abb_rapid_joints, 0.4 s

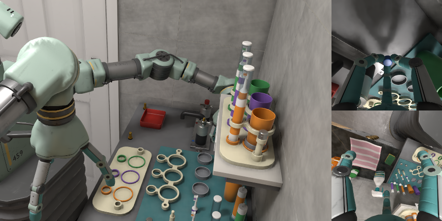R joints 122 38 -77 111 -107 140 119, 360 -162 396, 0 0 -100, 0 100 0, 142, tips 0 -82 147, 71 41 147, -71 41 147. L joints 93 55 -116 50 -99 88 -46, 537 570 51, -1 0 -100, 98 -21 -1, 16, tips 0 18 146, 13 -6 146, -13 -6 146. Torso joints 408. Base. Camera 668 -507 841, -28 80 -53, 93 37 7
T_ROB_R: MoveAbsJ [121.7,37.6,-76.9,111.0,-106.8,139.6,119.2], vmax, fine, tool0;
T_ROB_R: g_MoveTo 142.1;
T_ROB_R: Set_thumb [0.0,-81.8,146.7];
T_ROB_R: Set_index [70.7,40.8,146.7];
T_ROB_R: Set_middle [-70.7,40.8,146.7];
T_ROB_L: MoveAbsJ [93.1,55.1,-115.7,49.7,-99.1,87.8,-46.2], vmax, fine, tool0;
T_ROB_L: g_MoveTo 15.5;
T_ROB_L: Set_thumb [0.0,17.9,146.3];
T_ROB_L: Set_index [13.4,-6.2,145.9];
T_ROB_L: Set_middle [-13.2,-6.3,145.8];
Set_torso [408.1];
Set_base [0.0,0.0,0.0];

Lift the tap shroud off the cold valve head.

T_ROB_L: MoveAbsJ [87.5,53.8,-113.7,46.9,-97.0,83.1,-45.7], vmax, fine, tool0;
T_ROB_L: g_MoveTo 16.9;
T_ROB_L: Set_thumb [0.0,19.5,146.3];
T_ROB_L: Set_index [15.0,-7.0,146.1];
T_ROB_L: Set_middle [-14.9,-7.1,146.1];
Set_base [-0.2,0.2,0.0];
